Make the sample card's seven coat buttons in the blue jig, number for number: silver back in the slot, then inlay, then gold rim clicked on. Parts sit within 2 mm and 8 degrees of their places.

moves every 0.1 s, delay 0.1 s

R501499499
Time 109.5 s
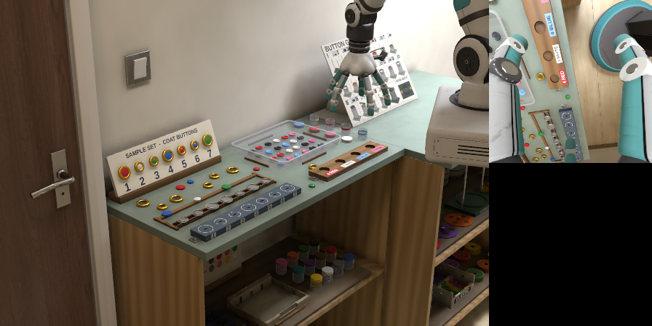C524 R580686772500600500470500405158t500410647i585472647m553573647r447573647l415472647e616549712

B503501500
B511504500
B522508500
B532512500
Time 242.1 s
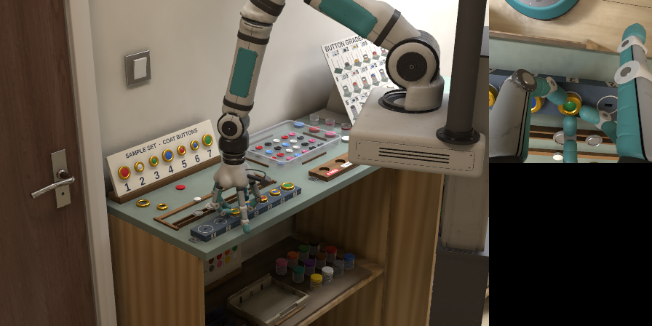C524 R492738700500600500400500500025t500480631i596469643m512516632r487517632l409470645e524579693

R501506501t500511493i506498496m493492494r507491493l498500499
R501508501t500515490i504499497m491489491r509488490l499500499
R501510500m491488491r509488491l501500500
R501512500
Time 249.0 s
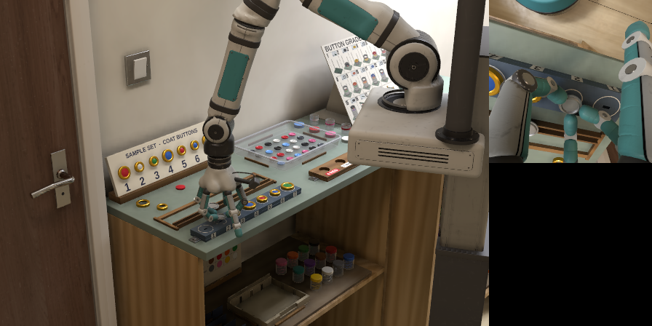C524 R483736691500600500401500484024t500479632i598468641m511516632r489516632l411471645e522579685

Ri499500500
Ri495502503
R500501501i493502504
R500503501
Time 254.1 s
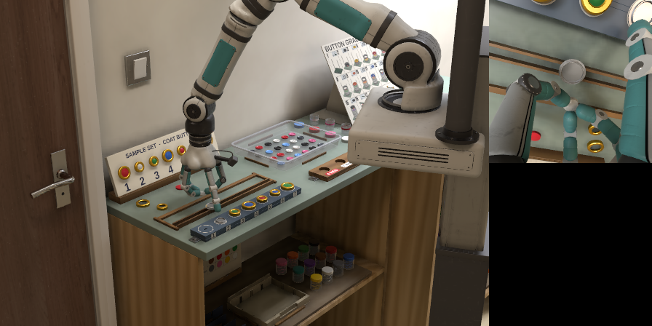C524 R470733720500600500401500486014t500485633i600468640m509512632r491512632l401468640e522585701

R527499443500493500500l502501501
R524502451500494500500
R519504464500496499500i499500501
R511506481499498499500t500503498r502498499
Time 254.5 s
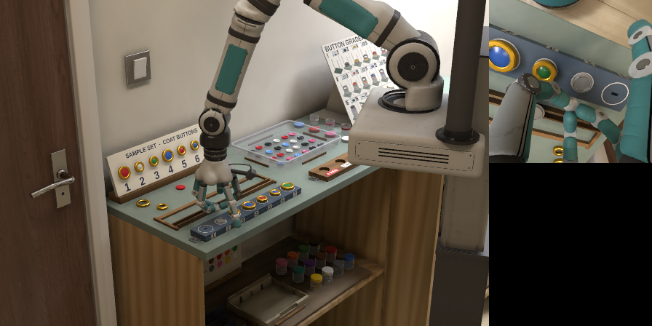C524 R480733696499600501403500476014t500485632i600468639m509512632r491512633l401468640e523578688

R505508493499499500500
R502508499i498501501m498498499
R501505500l501500501
R501504500
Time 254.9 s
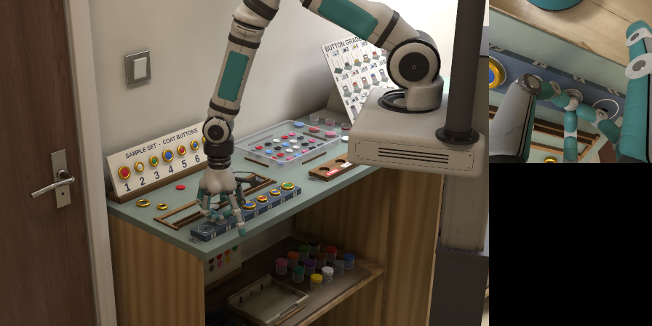C524 R483737691500600500403500474014t500485632i598468640m509512633r491512633l402468640e522579685

R501503500
R501501501
Rt500502498r501498498
Ri501500500l499500499
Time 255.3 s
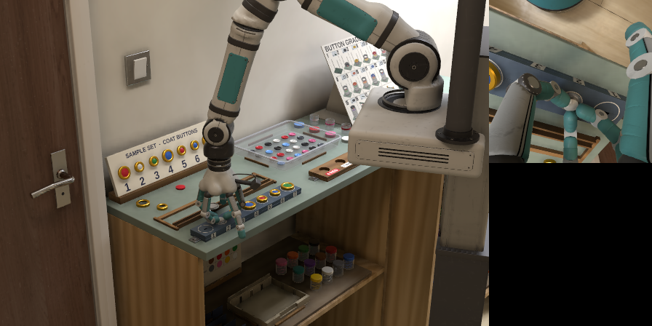C524 R483738691500600500403500474014t500485632i597468641m509512633r491512633l402468641e521581685

Ri501499499
Ri501499499
Rt500502499m499499499r501499499
R501499500t500501500i500501500m500499500r501500500
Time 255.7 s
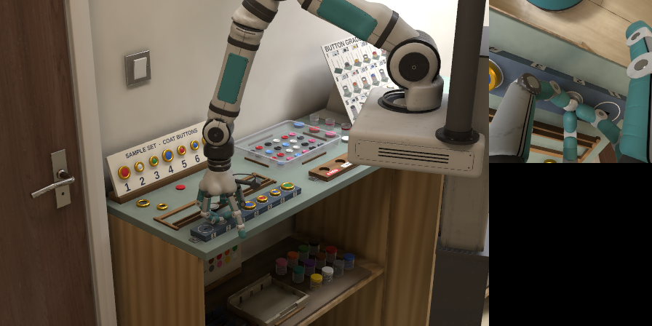C524 R483738691500600500403500474014t500485632i598468640m509512633r491512633l402468640e521581685

Rt500499500i500501501m500501500r500501500l501500501
Rm501501500r499501500
R500497501500498500500t500498500m501502500
R496493504500492500500t500497500i506498496m502503500r498502500l494498496
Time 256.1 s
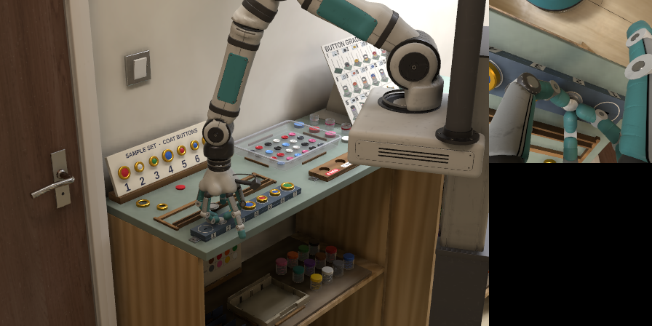C524 R483738691500600500404500474016t500484632i599468640m509513633r490513633l402468641e521581685

R489490509500483500500t500498500i509497493m501502500r499502500l489497492
R480491516500469500500t500495500i509497493m503504500r497504500l489496492
R473495521500458500500t500493500i508497493m504506500r496506500l491497493
R469498523500453500500t500493500i506498495m504506500r496506500l495498495
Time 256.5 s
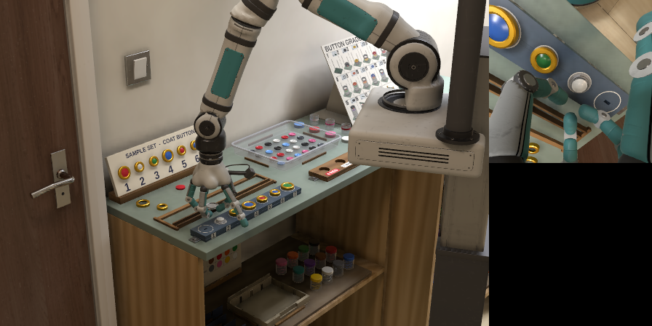C524 R476735696500600500418500442024t500480632i607466634m512516633r488516633l392465633e522580687

R469499523500452500500l497499497
R469499523500451500500i502499498l497499497
R469499523500451501500
R468499523500451501500
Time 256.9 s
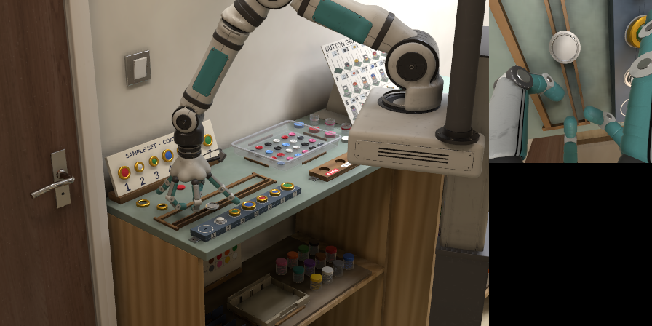C524 R462735705500600500477500403035t500474632i612464630m515521633r485521633l389464631e519587692

R469498524500452501500i502499498
R470499523500453500500
R471499522501454500500
R477502518501463501500i501500499
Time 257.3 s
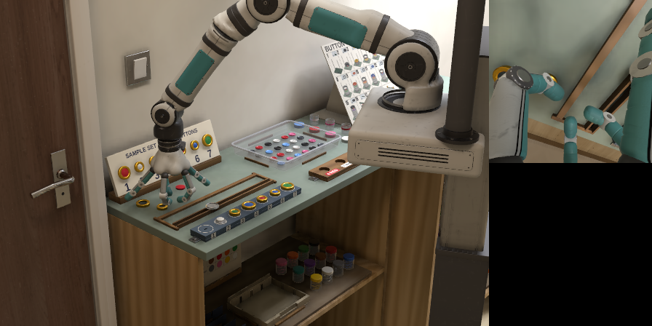C524 R449735715501600500546499411036t500474632i613463629m515521633r485521633l388464630e516596696

R485506511500476501500
R494510505500488501500
R499510502
R501507501
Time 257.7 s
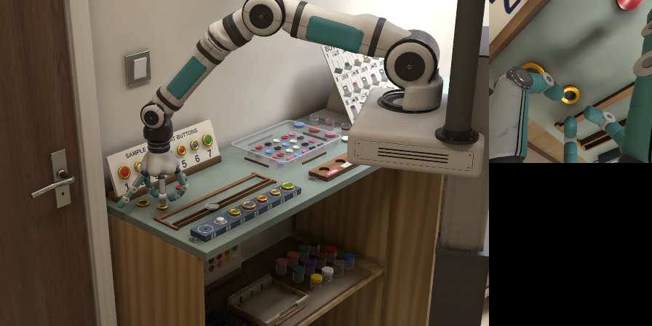C524 R443738719500600500571500430036t500474632i613463629m515521633r485521633l388464630e514604698

R501503501500500500500
hold
hold
R501499500
R501502499
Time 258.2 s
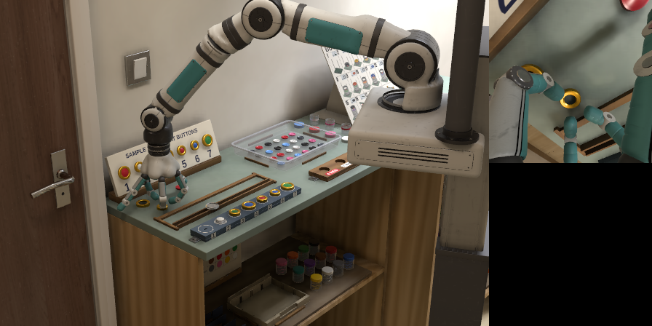C524 R442740720500600500571500430036t500474632i613463629m515521633r485521633l388464630e513606699

R501506499t500502500m499498500r501499500l499500499
R501508500t500502499i499500501m499498499r501499499
R501507500t500503498i495501504m498497498r502498498l502501502
R502504500t500502500i499500500m499498500r502498500l498499498
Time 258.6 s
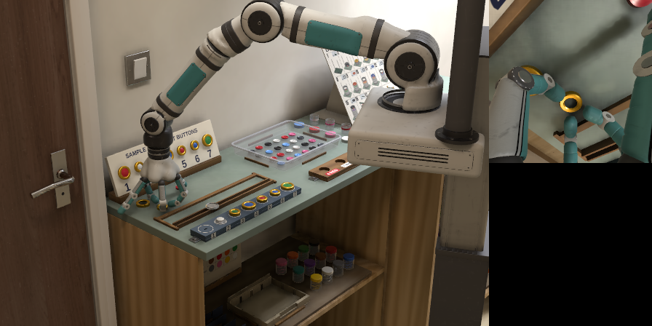C524 R442742719500600500571500430033t500476632i613463629m514520632r485520632l389464631e513608699

Rt500504501i501500499m498496501r502497501l498499498
R501499501m498497501r502497501
Rt500504500m497496500r502496500
Rt500499500m499499499r500499500
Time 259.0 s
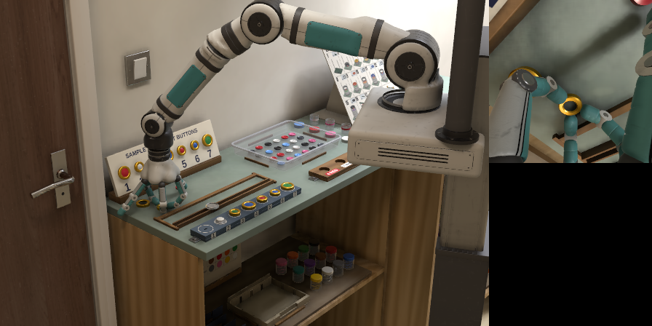C524 R442743719500600500571500430026t500479633i613463629m512517633r488517633l388463630e513609699

Rt500501498i498501502m499498498r501498498l501500500
Rt500503498i494502505m498497498r502498498l504501504
R501498500m499498498l506502505
R503493499i494502505m498498499l505502505
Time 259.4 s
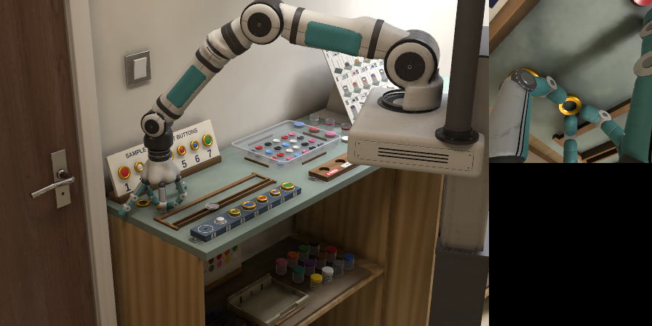C524 R442743719500600500571500430024t500479632i609465632m512516632r488516632l391464633e513609699

R507487496500499500500i494502505m499498499l504502504
R519478488500497500500t500502498i494502505m499499499r501499499
R532473479500496500500i494502504l501500500
R545478470500494500500
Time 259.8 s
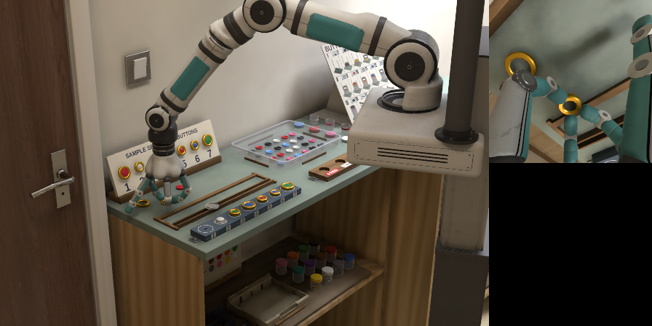C524 R448737716500600500573500432025t500479632i603467638m512516633r488517632l396467637e514601697

R554488464500492500500t500502499m499498499l501500501
R558495461499491500500i499500501l504501503
R557499462499492499500l504501502
R548502468500493499500r501498499l501500500
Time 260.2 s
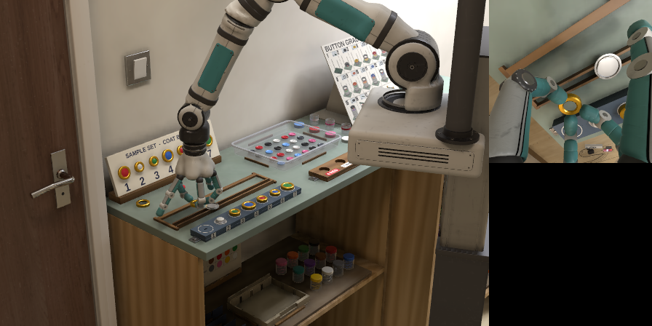C524 R470732700499600500580501441025t500479632i599468640m512516632r488517632l398467639e521583690

R536504476500495499500t500503499i498500501l501501501
R522506487t500502499i499500500r500498499l502501501
R510508495499499500500
Ri501500499l501500500
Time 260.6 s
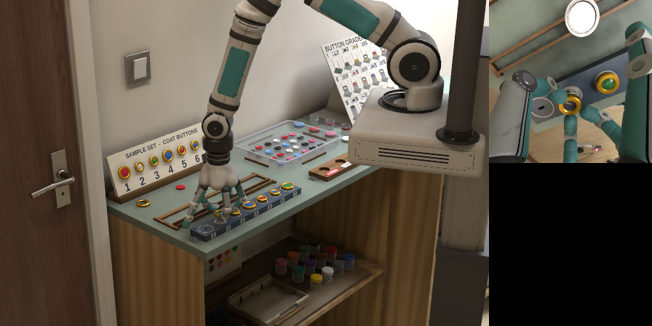C524 R483734691500600501584500445024t500479632i598468641m512516632r488517632l401468640e523577685

R501501501
Ri502500499r501499499
Rl498499499
Rr502499499l499500500
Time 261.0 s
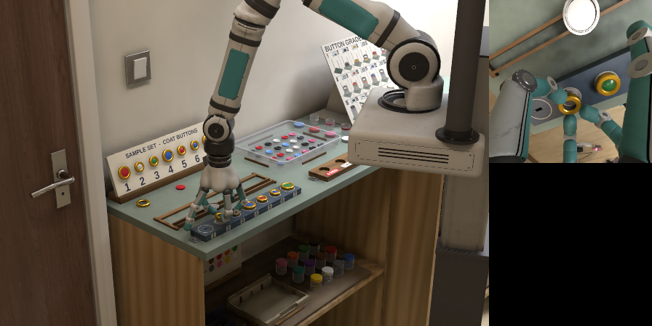C524 R483735691500600500584500446024t500480632i599468639m512516632r487517632l401468640e522578685

R501501501
R501502501
R501503500m499499499
R502503500
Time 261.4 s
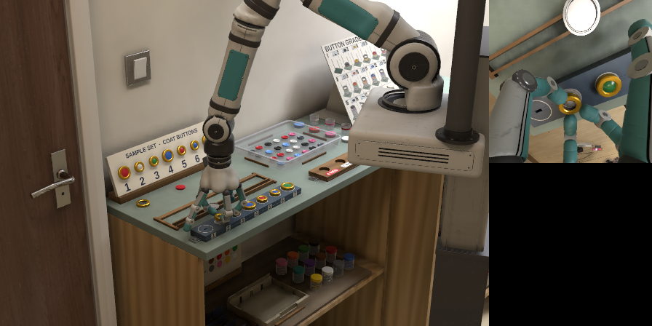C524 R483736691500600500584500446024t500480632i600468639m512516633r488517632l400468639e522579685

R502503501
R501503501
hold
hold
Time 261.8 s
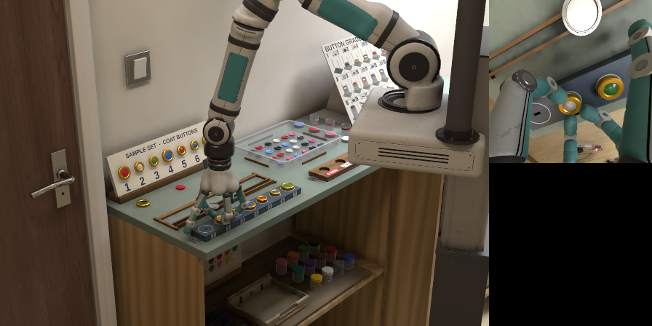C524 R483738691500600500584500446024t500480632i600468639m512516632r488517632l400468639e521580685

Rt500503498i498500501r501498499l501500501
Ri497501502m498499500r502498499l502501501
Rt500504497i496501503m498498499r502497498
R501501500t500505497i494502503m497497499r503496498l503501502
R501502500t500505496i495502503l505501503
Ri496501502l506501503
